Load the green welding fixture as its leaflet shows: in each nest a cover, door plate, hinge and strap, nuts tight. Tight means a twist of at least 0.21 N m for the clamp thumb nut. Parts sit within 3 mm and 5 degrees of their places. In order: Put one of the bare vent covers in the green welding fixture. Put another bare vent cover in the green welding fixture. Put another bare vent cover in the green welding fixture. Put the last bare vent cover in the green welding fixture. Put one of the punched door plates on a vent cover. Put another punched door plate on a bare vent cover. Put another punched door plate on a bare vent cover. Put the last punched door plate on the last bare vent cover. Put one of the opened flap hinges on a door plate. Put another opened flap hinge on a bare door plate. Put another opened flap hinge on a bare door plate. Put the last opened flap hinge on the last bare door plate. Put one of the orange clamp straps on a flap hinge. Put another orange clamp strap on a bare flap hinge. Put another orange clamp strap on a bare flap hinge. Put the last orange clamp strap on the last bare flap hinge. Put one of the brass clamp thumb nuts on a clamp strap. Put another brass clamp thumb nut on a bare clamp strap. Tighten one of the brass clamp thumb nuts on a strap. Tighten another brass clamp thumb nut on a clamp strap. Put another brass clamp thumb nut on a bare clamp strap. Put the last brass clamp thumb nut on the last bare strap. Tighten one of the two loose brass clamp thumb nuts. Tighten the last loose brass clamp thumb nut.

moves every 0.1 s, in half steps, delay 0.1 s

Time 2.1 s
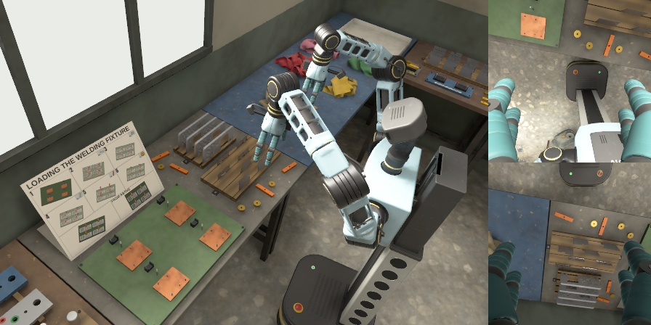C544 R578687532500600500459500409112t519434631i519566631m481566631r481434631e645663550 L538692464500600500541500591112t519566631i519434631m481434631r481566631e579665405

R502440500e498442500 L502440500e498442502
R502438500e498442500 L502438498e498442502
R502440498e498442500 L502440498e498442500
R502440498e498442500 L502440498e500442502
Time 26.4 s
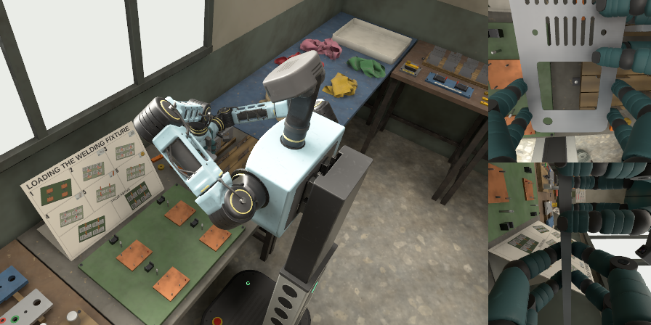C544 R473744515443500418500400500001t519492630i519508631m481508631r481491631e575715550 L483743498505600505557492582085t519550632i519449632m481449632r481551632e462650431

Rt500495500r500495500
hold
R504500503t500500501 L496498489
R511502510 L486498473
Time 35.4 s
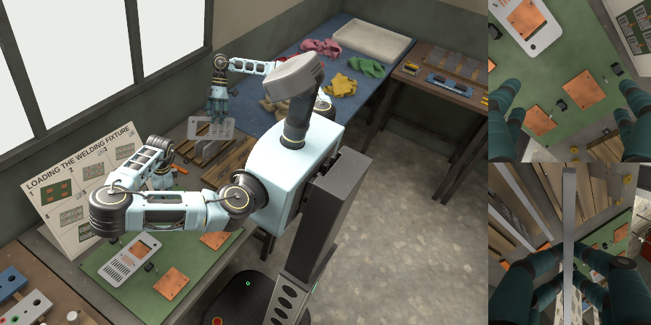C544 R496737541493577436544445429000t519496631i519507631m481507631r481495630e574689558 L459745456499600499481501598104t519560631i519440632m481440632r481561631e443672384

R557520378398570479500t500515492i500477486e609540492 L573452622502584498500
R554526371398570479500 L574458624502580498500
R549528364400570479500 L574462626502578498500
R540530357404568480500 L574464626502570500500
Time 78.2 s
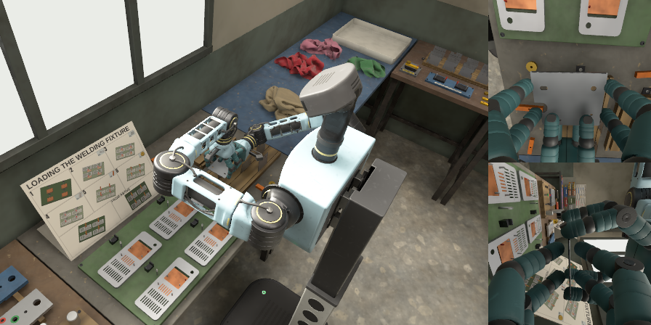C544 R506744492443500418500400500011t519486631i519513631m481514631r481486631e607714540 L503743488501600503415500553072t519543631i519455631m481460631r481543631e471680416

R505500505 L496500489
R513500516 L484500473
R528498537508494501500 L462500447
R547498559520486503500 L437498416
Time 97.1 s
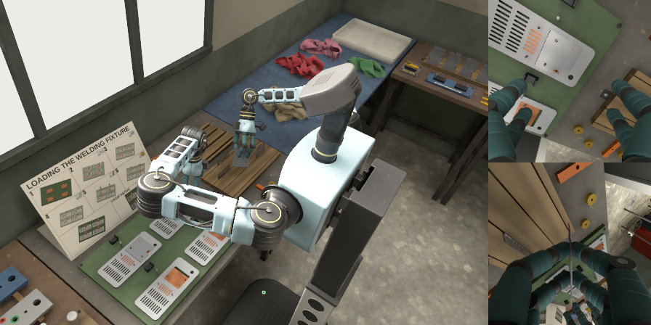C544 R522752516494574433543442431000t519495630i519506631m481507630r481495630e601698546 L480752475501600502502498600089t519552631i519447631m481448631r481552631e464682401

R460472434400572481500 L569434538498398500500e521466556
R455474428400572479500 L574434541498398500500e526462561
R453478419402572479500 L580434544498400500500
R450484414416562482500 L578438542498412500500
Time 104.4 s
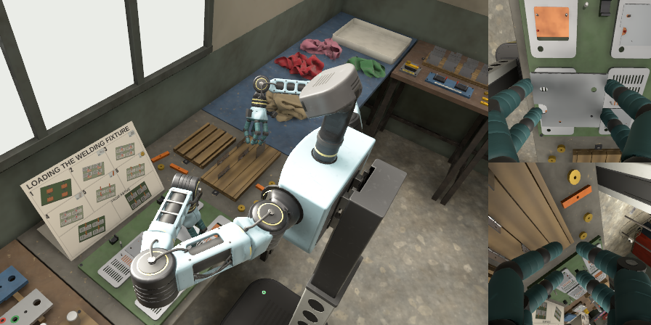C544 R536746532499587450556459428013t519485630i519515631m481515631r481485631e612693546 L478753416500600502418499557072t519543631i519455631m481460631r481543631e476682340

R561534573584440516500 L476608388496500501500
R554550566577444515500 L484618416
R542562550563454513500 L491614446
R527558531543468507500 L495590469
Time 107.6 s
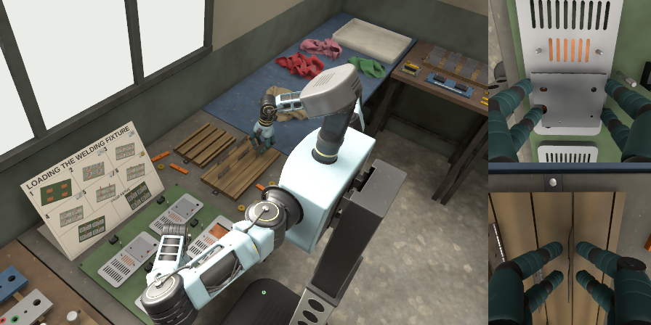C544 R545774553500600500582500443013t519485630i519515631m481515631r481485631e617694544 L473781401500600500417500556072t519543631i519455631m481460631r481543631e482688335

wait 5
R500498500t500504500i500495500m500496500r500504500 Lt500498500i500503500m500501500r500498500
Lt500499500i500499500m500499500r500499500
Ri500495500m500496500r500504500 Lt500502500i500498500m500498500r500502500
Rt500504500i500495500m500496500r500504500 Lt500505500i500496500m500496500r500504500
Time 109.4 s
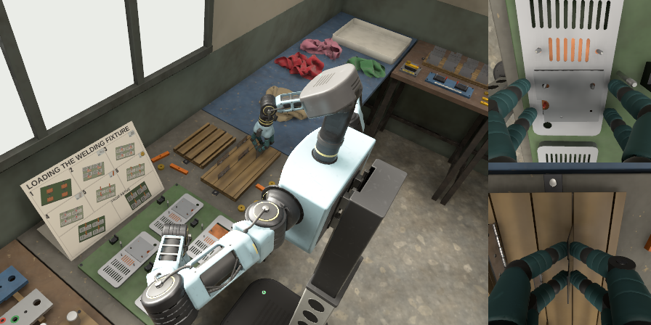C544 R545774553500600500582500443000t519494630i519506630m481506630r481494630e617694544 L473781401499600500417499556081t519548631i519451631m481453631r481548631e481688335

Li500501500
hold
Lm500499500
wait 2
R500476498 L500474498t500501500m500496499r500501500
R501452496499498504500 L502444500i500499500
R496422489497488516500 L504404511m500497500
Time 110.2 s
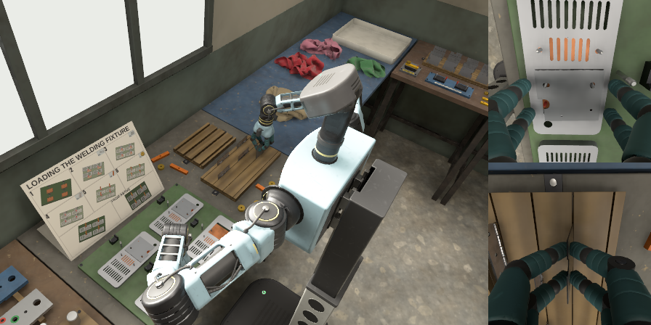C544 R544772553500600500582500443000t519494630i519506630m481506630r481494630e617694544 L473779401499600500417499556081t519549631i519451631m481451631r481548631e482688334

R490404476495476532500 L511378528m500500501
R479400454490464549500 L521370554
R469408434487454565500 L529374580m500502500e450474546
R459426418483446574500e555460477 L535390605e421466584
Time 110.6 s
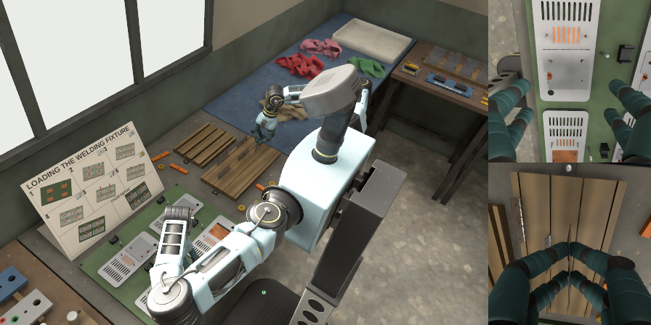C544 R542759549484599497587513453000t519494630i519505630m481506630r481494630e624688543 L475762405499600501417499556082t519549631i519450631m481450631r481549631e484685332

R452442411482442580500 L538404622
R451456409482440584500 L543420633
R450466410481440586500 L547428640
R452472413481440586500 L551438644500502498500
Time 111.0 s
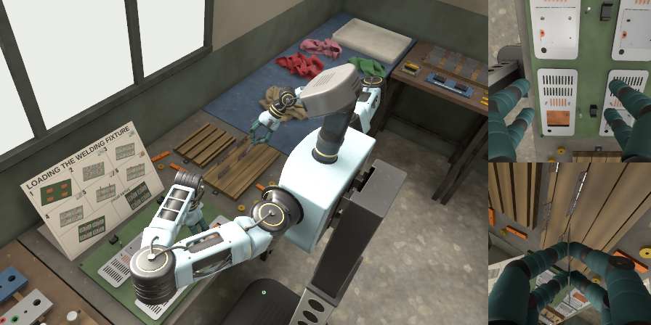C544 R534750535450584478586546478000t519494630i519505630m481506630r481494630e633682538 L481748424499600500417499556082t519549631i519450631m481451631r481549631e472680346

R451480417481442586500 L552446649e449460672
R449486418483444586500 L554454651e467462673
R443490415483444586500i500479488 L553460653
R438492410483444588500 L555464653
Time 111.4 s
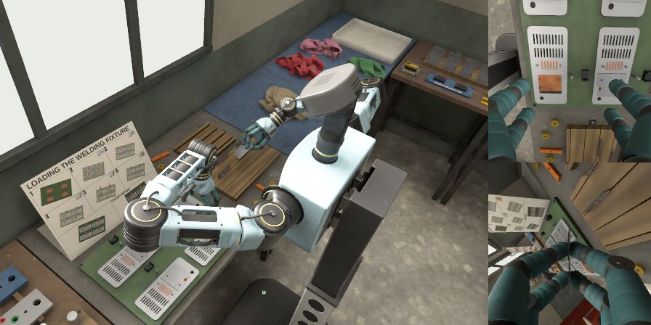C544 R525746521431554451563578497000t519494630i519505630m481506630r481494630e633684538 L488740446499600499417500556082t519549631i519450631m481451631r481549631e463674372

R433492404481444588500 L555468653
R430494395482446584500 L555472655
R429496391483452576500e381600510 L553476653
R434496398488464559500 L549480640
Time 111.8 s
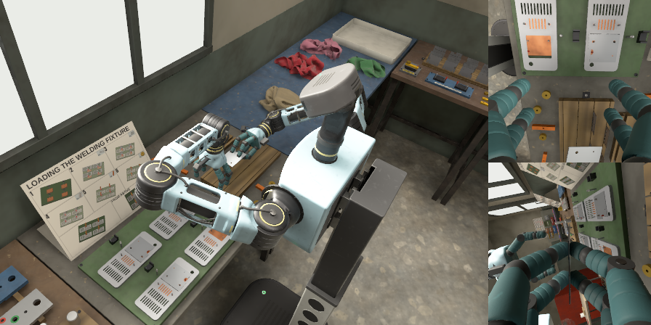C544 R515745506434518427523597503000t519494630i519505630m481506630r481494630e621695543 L496735469499600499417500556082t519549631i519450631m481451631r481549631e464671398

R444498409491474541500 L545484619
R462498437 L531490580
R480498462 L519494544
hold
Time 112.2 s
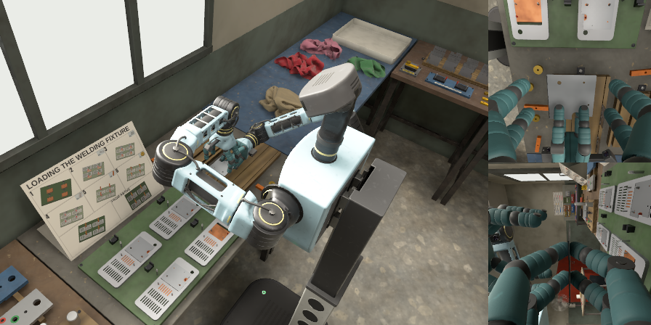C544 R507744494443500418501600500000t519494630i519505630m481506630r481494630e606707543 L502733487500600499417501556082t519549631i519450631m481451631r481549631e472671416

hold
hold
hold
L504522499502500500500
L505544497504500501500
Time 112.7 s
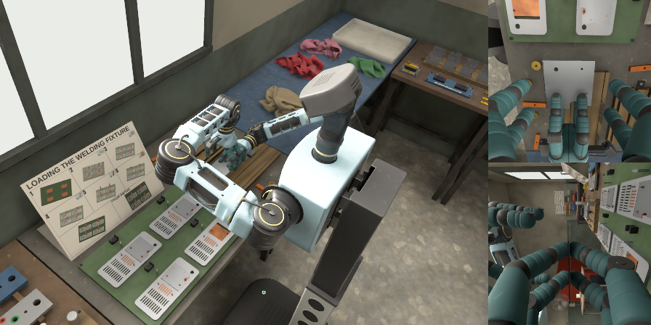C544 R506744493443500418500600500000t519494630i519505630m481506630r481494630e605708543 L503733488500600500417500556082t519549631i519450631m481451631r481549631e473671418

L505558497
L502556498
L500540498
hold
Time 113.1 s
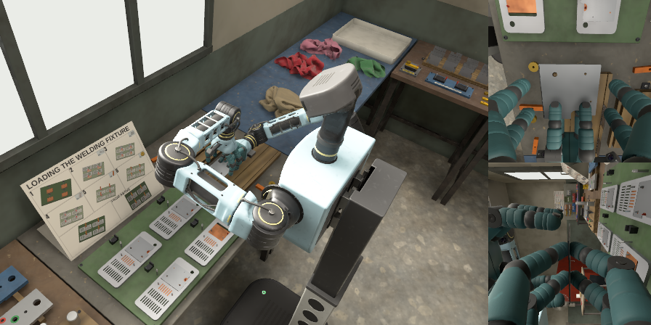C544 R506744493443500418500600500000t519494630i519505630m481506630r481494630e605708543 L503740489499600501418499557082t519549631i519450631m481451631r481549631e473674419

hold
hold
hold
hold
hold
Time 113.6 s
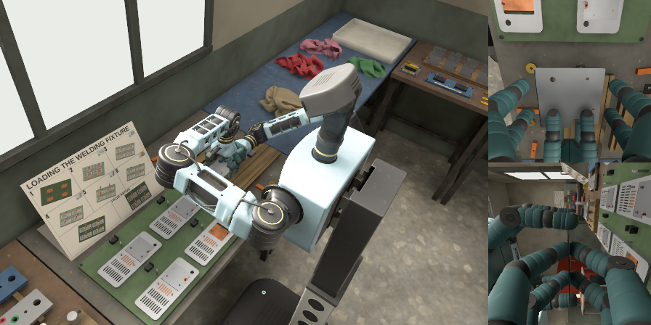C544 R506744493443500418500600500000t519494630i519505630m481506630r481494630e605708543 L503743489499600501417499556082t519549631i519450631m481451631r481549631e473676419

hold
L501498496
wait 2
Ri500480489 Lt500495500i500506500m500506500r500495500
Lt500489500i500512500m500512500r500489500
Lt500489500i500512500m500512500r500489500
Lt500499500i500501500m500501500r500500499
Lt500498500i500504500m500505500r500497500
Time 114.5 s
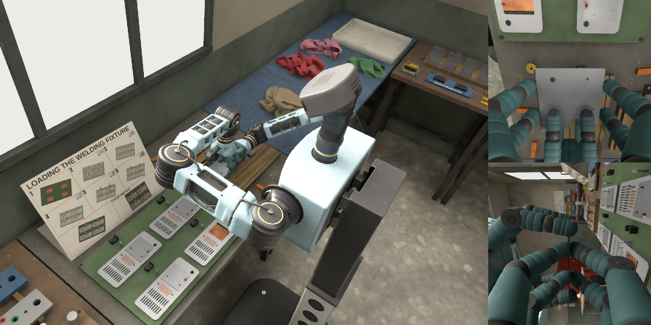C544 R506744493443500418500600500000t519494630i519505630m481506630r481494630e605708543 L503743489499600502417499556067t519541631i519458631m481458631r481542632e473676419

hold
Li500505500m500506500r500495500
Lt500497500
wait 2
Rt500507497i500489495m500489494r500511494
Rt500501500i500501500m500501500r500499500
Rt500498500i500502500m500502500r500498500
Rt500496500i500504500m500504500r500496500
Rt500493500i500507500m500506500r500494500
Rt500493500i500507500m500506500r500493500
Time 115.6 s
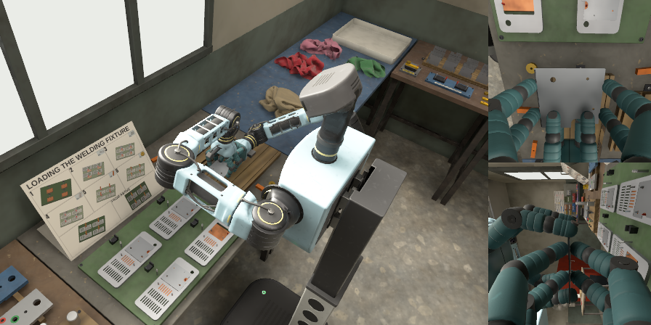C544 R506744493443500418500600500002t519491630i519509631m481509631r481491630e605708543 L503743489499600502417499556067t519542631i519458631m481459631r481542631e473676419

Rt500496501r500495501
hold
R505500505 L496498489
R517500521 L490498478
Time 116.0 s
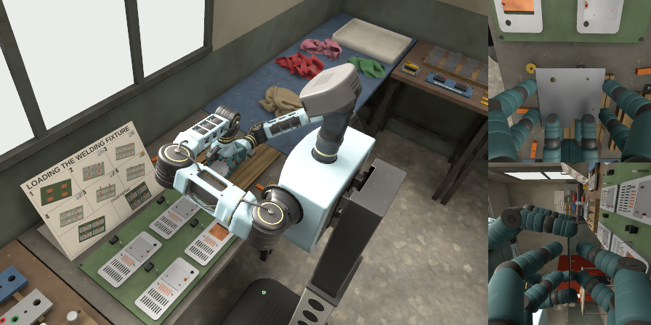C544 R506744493443500418500600500014t519485631i519515631m481514631r481485631e605708543 L503743489499600502417499556067t519542631i519458631m481459631r481542631e473676419

R528502539502508490500 L483502457502508500500
R535506555507520471500 L481510432500526500500
R535512559511538447500 L486520413500550500500
R528520553517552426500 L497532398498574500500
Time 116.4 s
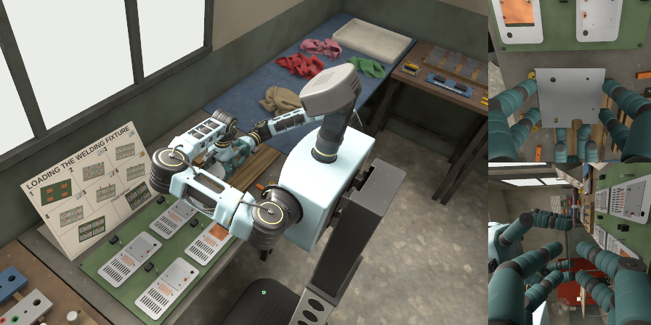C544 R510745499439506421508600501014t519485631i519515631m481514631r481485631e609705543 L501743482499600502421498562067t519542631i519458631m481459631r481542631e470675414

R517524541518558420500 L507538400498586500500e475508431
R509522532517556424500 L511538413498584500500
R502516525516552432500 L512536429498576500500
R499514520513550437500e492442511 L512534439498570500500
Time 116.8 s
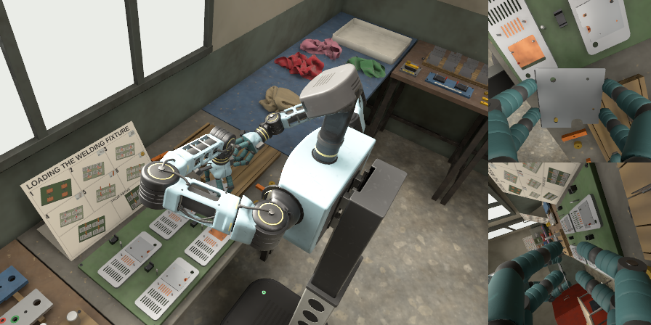C544 R513750506429540442548588502014t519485631i519515631m481515631r481485631e619694544 L501749468500600502454498589067t519542631i519458631m481459631r481542631e465677403

R495512517512546441500e473440516 L511534445498566502500
R495512515512544443500e459448515 L513532447498564502500
R495514515514546441500e449458514 L513534449500564502500
R493520519518552432500 L516544444500574500500
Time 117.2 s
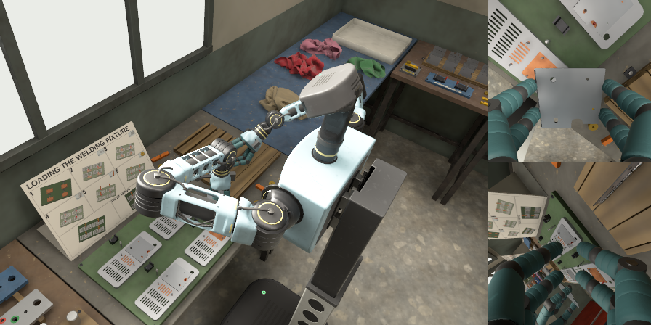C544 R513753508434564460572569492014t519485631i519515631m481515631r481485631e617686545 L503754460500600501487499599067t519542631i519458631m481459631r481542631e464678398

R490526523520562420500 L517558438500586500500
R485534526523570411500 L517578436500594502500
R484540526524572405500 L517594438500594502500
R484550522524568407500 L514596454500574502500
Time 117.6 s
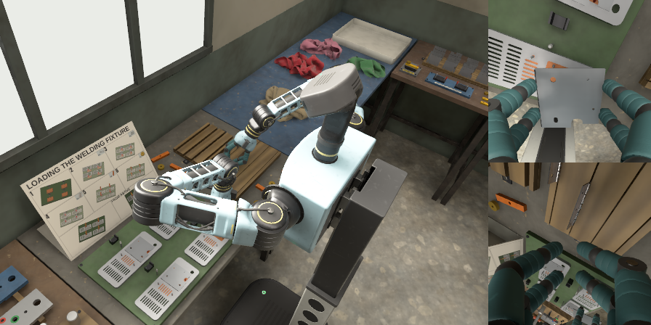C544 R512758512458589482589536471014t519485631i519515631m481515631r481485631e604681548 L505764451500600501531499595067t519542631i519458631m481459631r481542631e463681393

R487556514523562415500 L509586471500550500500
R493544505517544438500 L507558485
R498526498510526463500 L505532493500512500500
hold
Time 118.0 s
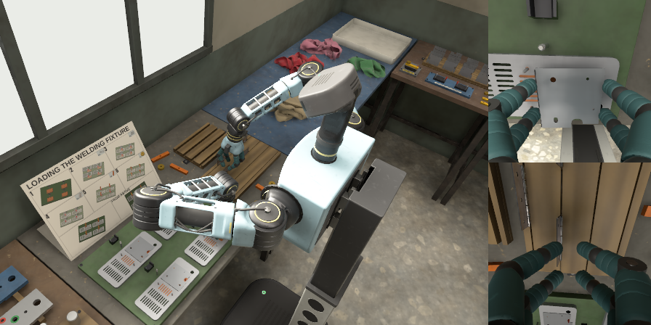C544 R511766516496600499584503446014t519485631i519515631m481515631r481485631e579679545 L506776447500600501556499583067t519542631i519458631m481459631r481542631e463687393

hold
hold
hold
hold
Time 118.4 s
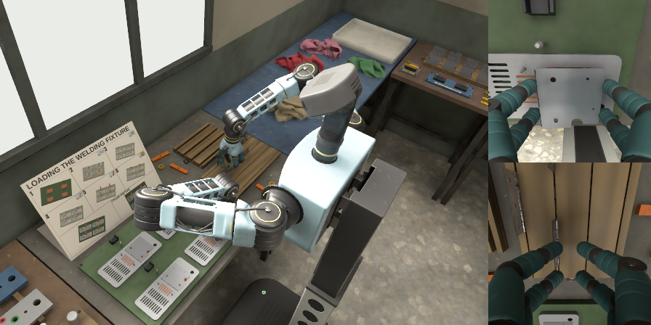C544 R511767515500600500582500443014t519485631i519515631m481515631r481485631e574679544 L506777447500600501557499582067t519542631i519458631m481459631r481542631e463688394

R500500498
hold
L500500500
R502500498
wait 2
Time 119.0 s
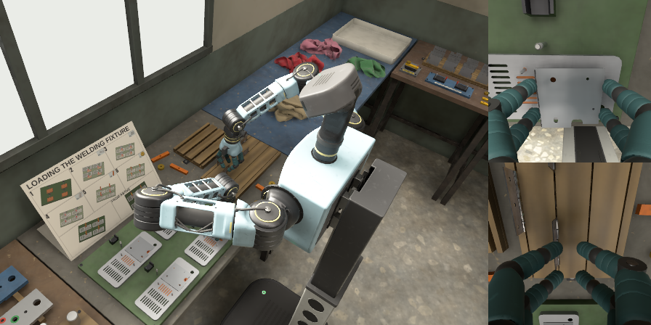C544 R511767515500600500583500444014t519485631i519515631m481515631r481485631e574680544 L506777447500600501557499582067t519542631i519458631m481459631r481542631e463688394

hold
R487510508e483502493 L500504498
R475524516 L500510498
R470542519 L500518498
R477552514 L500520498
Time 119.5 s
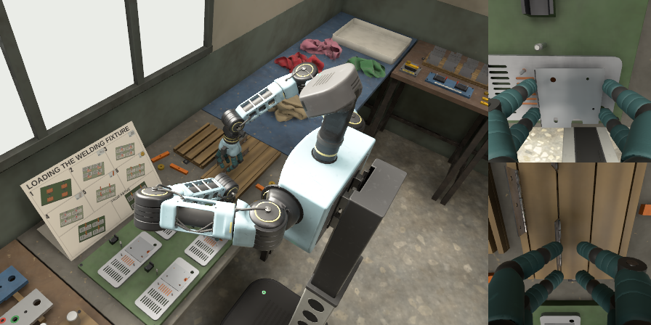C544 R509768516500600500583500444014t519485631i519515631m481515631r481485631e573680543 L506778447500600501557499582067t519542631i519458631m481459631r481542631e463688394

R486554510 L502516498
R495550503 L503510496
R500534500
hold
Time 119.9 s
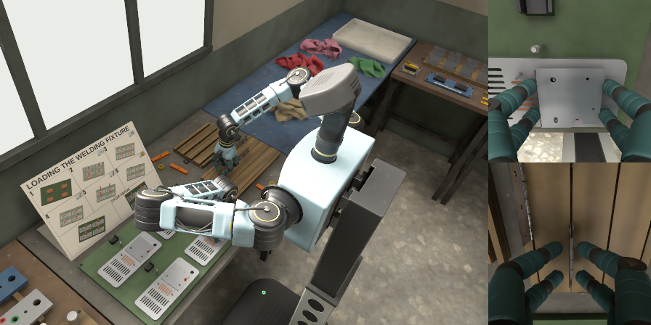C544 R506777519501600500583499444014t519485631i519515631m481515631r481485631e569684542 L506780447500600501557500582067t519542631i519458631m481459631r481542631e463690394

hold
R500502498
hold
hold
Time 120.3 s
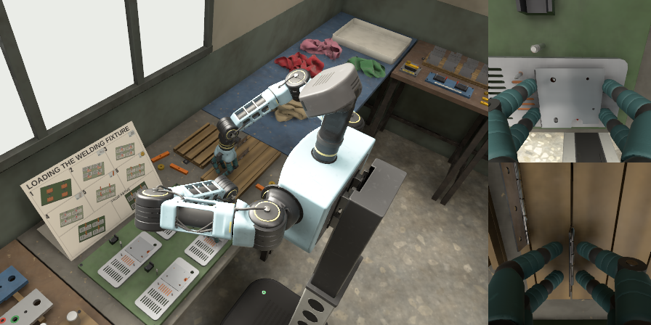C544 R506779519500600500583500444014t519485631i519515631m481515631r481485631e568685541 L506781447499600501557500582067t519542631i519459631m481459631r481542631e463690394

Rt500505500i500496500m500496500r500505500 Lt500498500i500503500m500503500r500497500
Lt500499500i500501500m500501500r500499500
Rt500505500i500496500r500505500 Lt500501500i500499500m500499500r500501500
Rt500505500i500495500m500496500r500505500 Lt500503500i500497500m500497500r500503500
Rt500505500m500496500r500505500 Lt500504500i500496500m500496500r500504500
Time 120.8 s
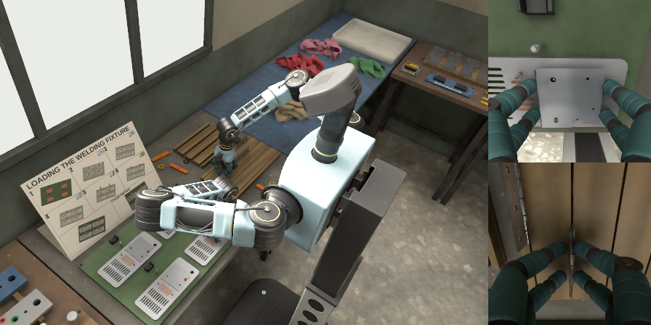C544 R506779519500600500583500444006t519490631i519512631m481511631r481489631e568685541 L506781447499600501557500582068t519542631i519458631m481459631r481543631e463690394

Rt500505500i500495500m500496500r500505500 Lr500503500
Rt500501500i500495500m500496500r500504500 Lt500501500
Rt500503498i500495498m500496498r500505498 Li500498500m500497500
Rt500509495i500486493m500487493r500514492
